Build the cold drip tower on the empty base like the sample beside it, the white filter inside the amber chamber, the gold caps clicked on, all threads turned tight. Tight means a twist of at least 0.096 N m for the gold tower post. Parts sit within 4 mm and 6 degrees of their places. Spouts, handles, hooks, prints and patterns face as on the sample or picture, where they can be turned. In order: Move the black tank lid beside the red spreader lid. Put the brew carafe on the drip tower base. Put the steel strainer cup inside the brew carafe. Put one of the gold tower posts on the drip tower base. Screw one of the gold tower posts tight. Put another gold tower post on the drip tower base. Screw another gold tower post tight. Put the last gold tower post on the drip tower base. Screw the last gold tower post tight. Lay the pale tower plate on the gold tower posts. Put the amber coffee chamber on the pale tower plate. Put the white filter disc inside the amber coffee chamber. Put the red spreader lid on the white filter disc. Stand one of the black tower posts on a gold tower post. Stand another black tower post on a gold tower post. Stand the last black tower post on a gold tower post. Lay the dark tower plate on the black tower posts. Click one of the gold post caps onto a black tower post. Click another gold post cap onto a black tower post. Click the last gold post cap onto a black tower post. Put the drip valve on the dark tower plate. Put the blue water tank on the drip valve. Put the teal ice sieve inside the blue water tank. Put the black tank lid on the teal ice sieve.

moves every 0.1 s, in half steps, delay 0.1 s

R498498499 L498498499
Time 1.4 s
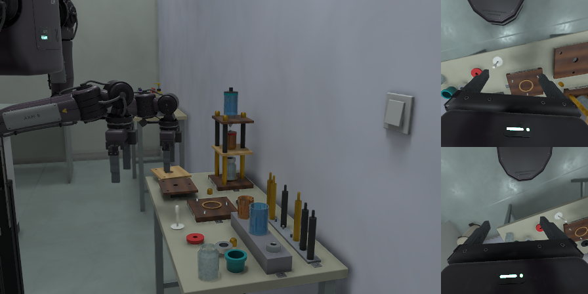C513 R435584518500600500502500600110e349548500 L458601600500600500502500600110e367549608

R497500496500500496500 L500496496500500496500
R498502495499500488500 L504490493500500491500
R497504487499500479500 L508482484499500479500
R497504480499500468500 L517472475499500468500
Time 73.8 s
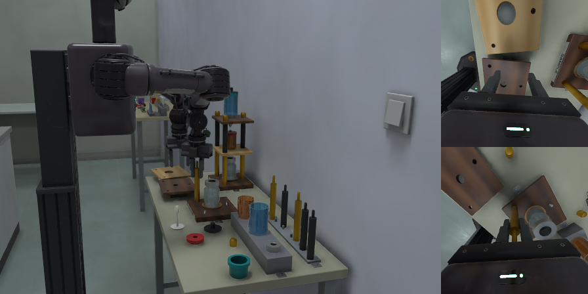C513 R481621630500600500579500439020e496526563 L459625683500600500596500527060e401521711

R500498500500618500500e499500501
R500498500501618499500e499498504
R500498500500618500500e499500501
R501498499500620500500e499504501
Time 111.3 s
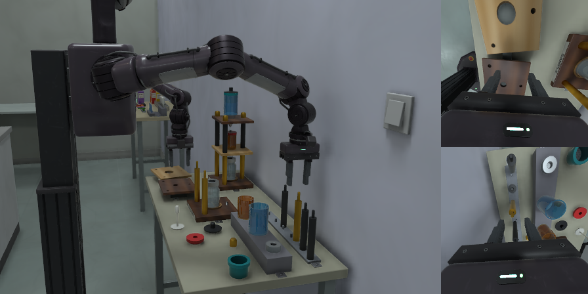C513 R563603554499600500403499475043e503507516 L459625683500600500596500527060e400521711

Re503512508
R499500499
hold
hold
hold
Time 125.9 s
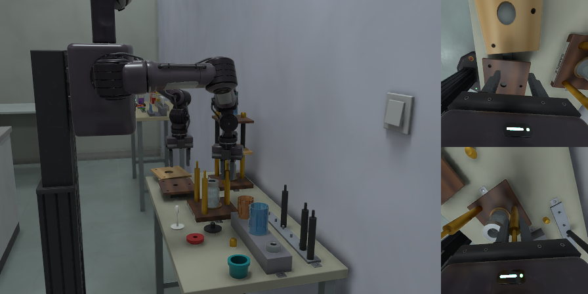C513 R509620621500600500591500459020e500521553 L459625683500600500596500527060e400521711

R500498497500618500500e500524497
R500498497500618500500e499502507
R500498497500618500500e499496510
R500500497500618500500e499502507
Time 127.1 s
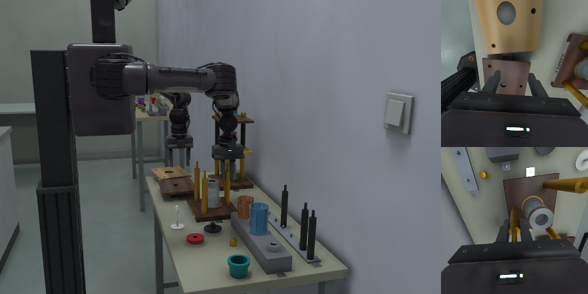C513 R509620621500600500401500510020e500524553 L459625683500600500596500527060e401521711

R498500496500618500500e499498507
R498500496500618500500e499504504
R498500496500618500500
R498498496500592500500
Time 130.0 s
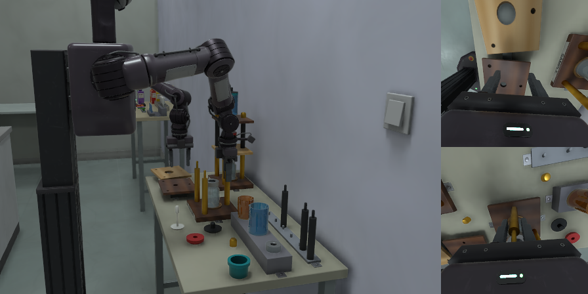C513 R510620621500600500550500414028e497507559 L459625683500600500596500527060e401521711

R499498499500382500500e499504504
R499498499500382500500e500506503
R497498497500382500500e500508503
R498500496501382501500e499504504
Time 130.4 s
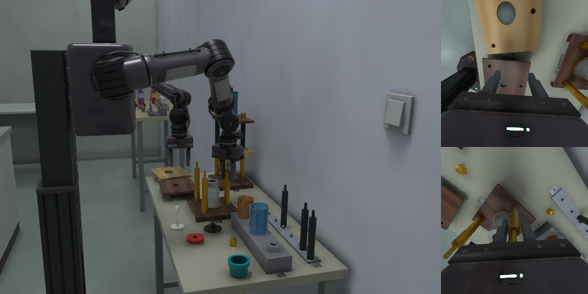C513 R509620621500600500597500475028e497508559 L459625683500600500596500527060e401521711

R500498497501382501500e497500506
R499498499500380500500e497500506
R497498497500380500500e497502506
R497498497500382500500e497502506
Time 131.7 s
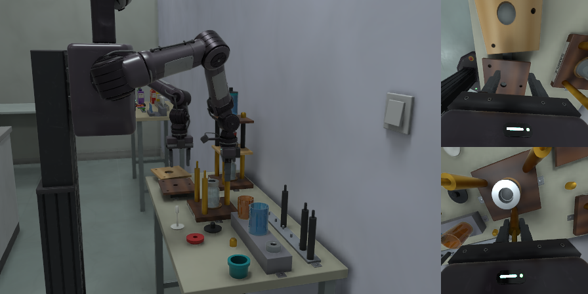C513 R509620621499600500494500600020e493502564 L459625683500600500596500527060e401521711

R500500497500550500500
R500500497500594500500e521542481
R500500497500616500500e526556472
R500500497500620500500
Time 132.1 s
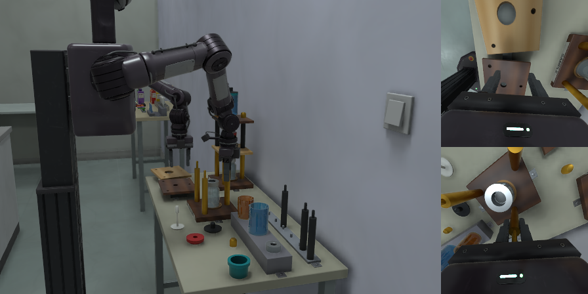C513 R509620621500600500541500591020e497508559 L459625683500600500596500527060e401521711

R500500497500618500500
R500500497500618500500
R500500497500618500500
R500500497500618500500
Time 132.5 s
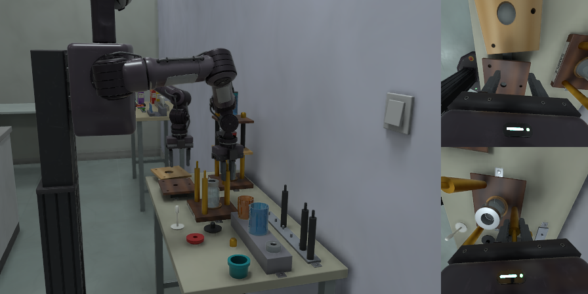C513 R509620621500600500599500514020e500517555 L459625683500600500596500527060e400521711

R500500497500620500500e504530496
R500500497500618500500
R500500497500618500500
R500498497500618500500e500520503
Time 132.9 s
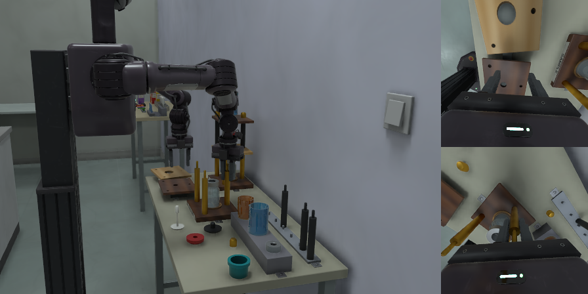C513 R509620621500600500580500439020e500524553 L459625683500600500596500527060e400521711

R500498497500618500500e497502503
R498498496500618500500e499498507
R500498497500620500500e497500503
R500498497500620500500e497500506
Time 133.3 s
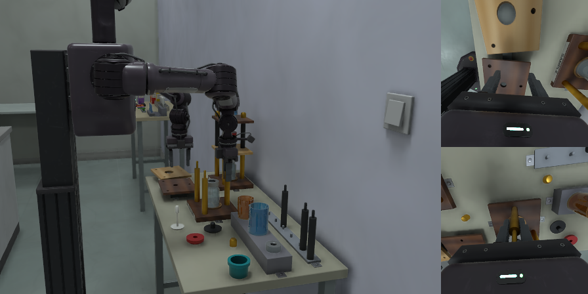C513 R509620621500600500502500400020e500524552 L459625683500600500596500527060e401521711

R500498497500618500500e497500506
R500498497500618500500e497496509
R500498497500618500500e497502503
R500498497500618500500e499506507
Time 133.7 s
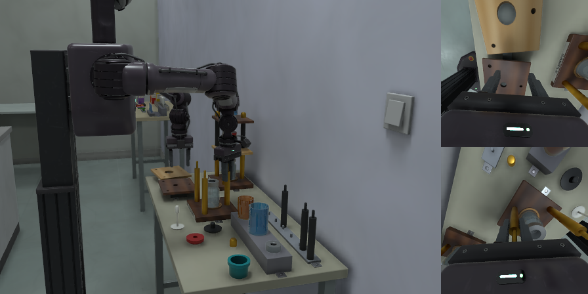C513 R509620621500600500423500437020e500524553 L459625683500600500596500527060e401521711

R500498497500618500500e497498506
R500498497500618500500e497498506
R500498497500618500500e497502503
R500498497500618500500e497498506
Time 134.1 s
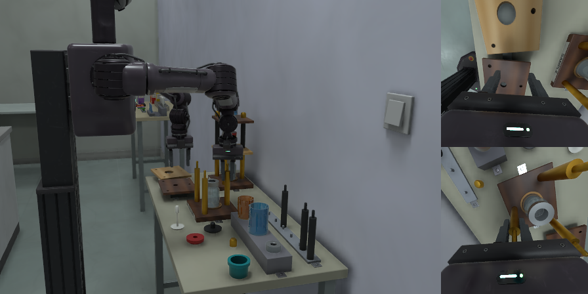C513 R509620621500600500402500521020e500524553 L459625683500600500596500527060e401521711

R500498497500620500500
R500498497500610500500e499520499
R500498497500568500500
R500498497500524500500
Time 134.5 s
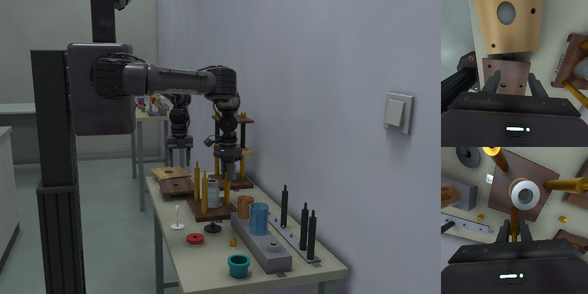C513 R509620621500600500449500586020e500527552 L459625683500600500596500527060e401521711

hold
R500498497500500500500
hold
R500498497500498500510
R500498497500498500508
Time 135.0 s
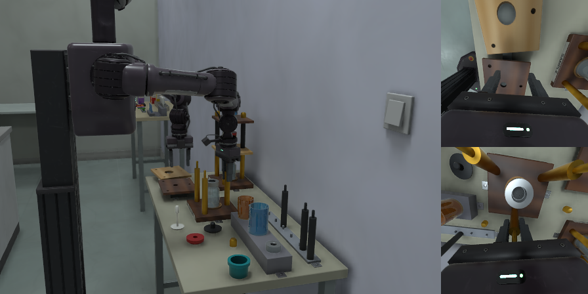C513 R509620621500600500453500588020e500527552 L459625683500600500596500527060e401521711

hold
hold
R499498499500490500500
R496498499500450500500
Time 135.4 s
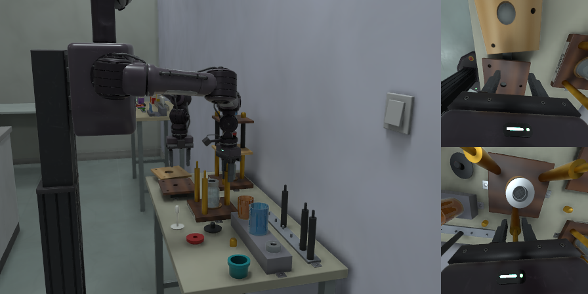C513 R510620621500600500451500587028e500527552 L459625683500600500596500527060e401521711

R496498499500406500500
R497500497500386500500e495468514
R499498499500382500500
R499498499500380500500
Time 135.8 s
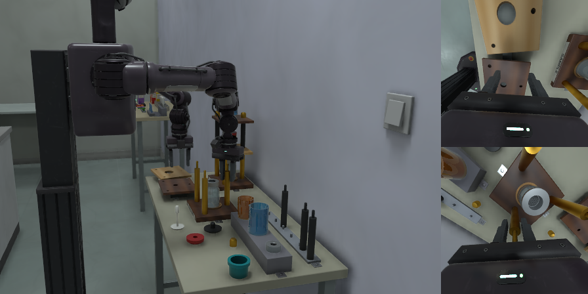C513 R509621621500600499404500526028e500520554 L459625683500600500596500527060e400521711

R497498497501380501500e492462517
R497498497501382501500
R500498497501382499500
R498500496501382499500
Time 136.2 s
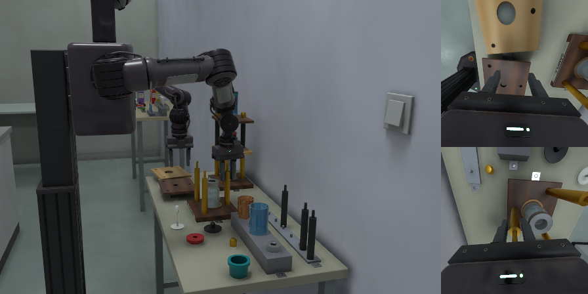C513 R509621621500600500427500432028e498512557 L459625683500600500596500527060e401521711

R497498497500382500500
R499498499500382500500e489484517
R499498499500382500500e495494509
R498498496500382500500e497502506
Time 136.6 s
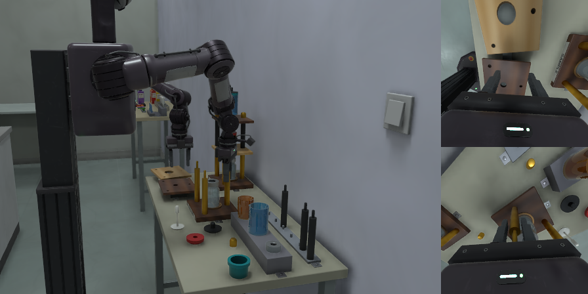C513 R509620621500600500508500400028e496508560 L459625683500600500596500527060e401521711

R500498497500382500500e500502500
R500498497500382500500e499504504
R499498499501382501500e499504504
R497498497501382501500e501504499
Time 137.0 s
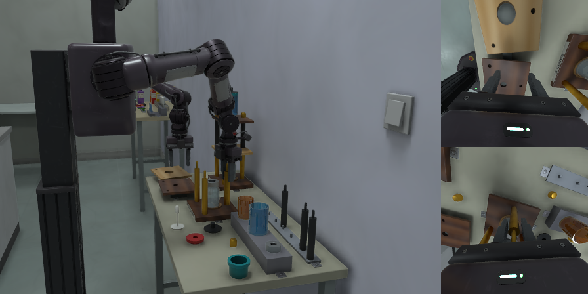C513 R509620621500600500576500435028e496508560 L459625683500600500596500527060e400521711

R497498497501382499500e501504499
R497500497501382499500e499504504
R500500497500382500500e499504504
R500498497500382500500e497500506
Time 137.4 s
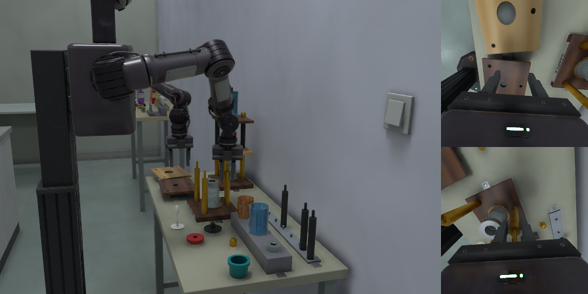C513 R509621621500600500595500530028e497508559 L459625683500600500596500527060e400521711

R499498499500382500500e497500506
R499498499500380500500e497502506
R497498497500380500500
R497498497500382500500
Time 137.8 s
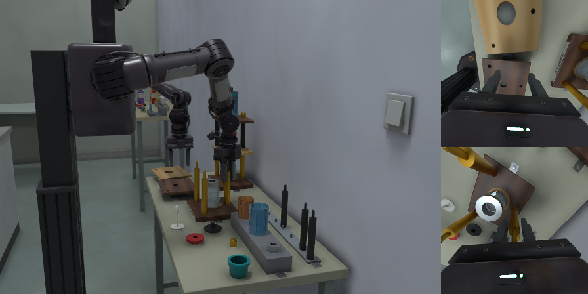C513 R509621621500600500545500589028e496506561 L459625683500600500596500527060e400521711

R500498497500390500486
R498498496500432500500
R498498496500476500500
hold
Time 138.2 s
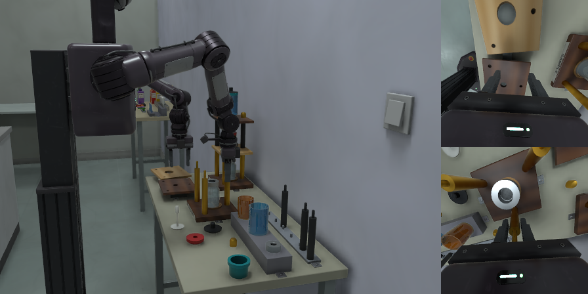C513 R509620621500600500493500600020e493502564 L459625683500600500596500527060e400521711

hold
hold
R500500497500510500500
R500500497500552500500
R500500497500596500500e522540477
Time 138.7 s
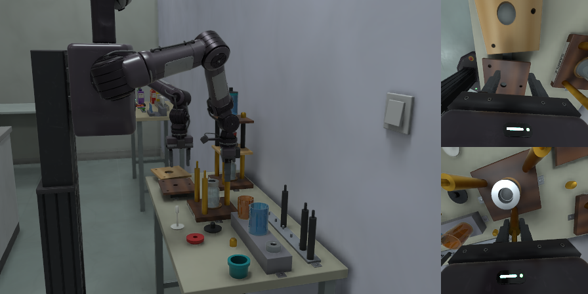C513 R509620621500600500510500599020e494503563 L459625683500600500596500527060e401521711

R500500497500614500500e526558472
R500498497500618500500
R500498497500618500500
R500498497500618500500
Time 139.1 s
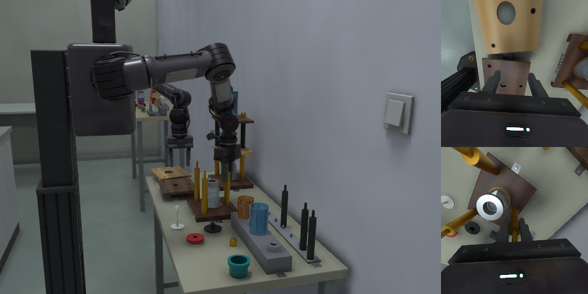C513 R509620621500600500577500564020e498513557 L459625683500600500596500527060e401521711

R500498497500618500500
R500498497500618500500e504532493
R500498497500618500500
R500498497500618500500
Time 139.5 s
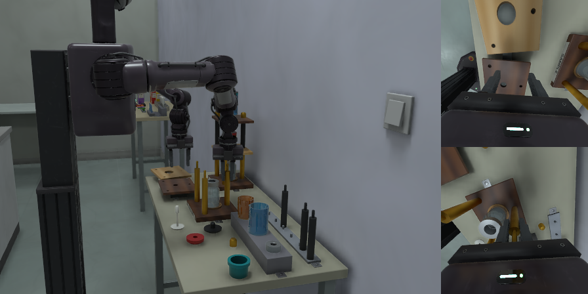C513 R509621621500600500598500480020e500521554 L459625683500600500596500527060e400521711

R500498497500620500500e500526494
R500498497500620500500e499514499
R500498497500618500500e499508504
R500498497500618500500e499502507
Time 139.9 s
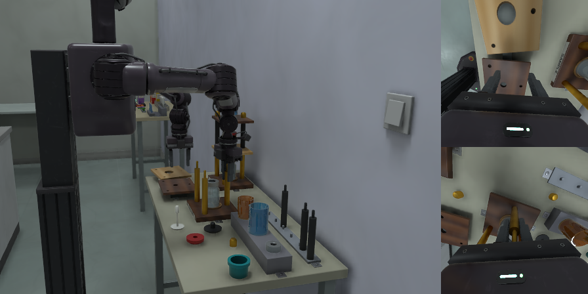C513 R509621621500600500545500411020e500525552 L459625683500600500596500527060e400521711

R500498497500618500500e497494506
R500498497499618499500e496502504
R500498497499618499500e496502504
R500498497500618500500e499494510
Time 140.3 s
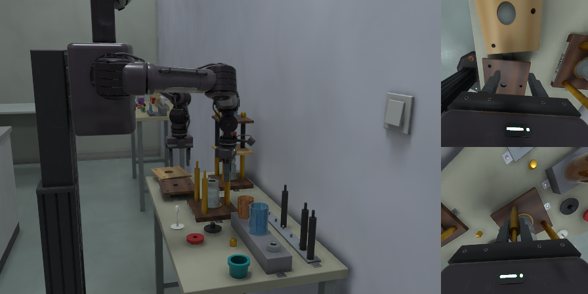C513 R509621621500600500458500409020e500525552 L459625683500600500596500526060e401521711

R500498497499618499500e496492513
R500498497499620499500e496500507
R499498499500620500500e497502506
R497498503501620499500e497498509
